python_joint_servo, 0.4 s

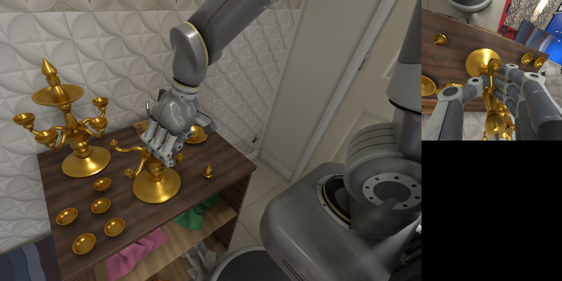R joints -23 7 3 130 5 38 -102, 433 224 190, 10 21 -97, -28 94 18, 6, tips 0 -17 176, 30 12 178, 0 13 178, -30 14 177. Torso joints 736. Base. Camera 57 399 571, 59 -50 -63, -59 -80 8
arm.servo_j([-0.397, 0.122, 0.050, 2.275, 0.092, 0.666, -1.779])
arm.gripper.move(0.006)
arm.move_thumb(0.000, -0.017, 0.176)
arm.move_index(0.030, 0.012, 0.178)
arm.move_middle(0.000, 0.013, 0.178)
arm.move_ring(-0.030, 0.014, 0.177)
torso.move(0.736)
base.move(0.000, 0.000, 0.000)

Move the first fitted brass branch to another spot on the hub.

arm.servo_j([-0.395, 0.113, 0.050, 2.263, 0.083, 0.699, -1.785])
arm.gripper.move(0.000)
arm.move_thumb(0.000, 0.002, 0.167)
arm.move_index(0.030, 0.002, 0.174)
arm.move_middle(0.000, 0.002, 0.174)
arm.move_ring(-0.030, 0.006, 0.174)
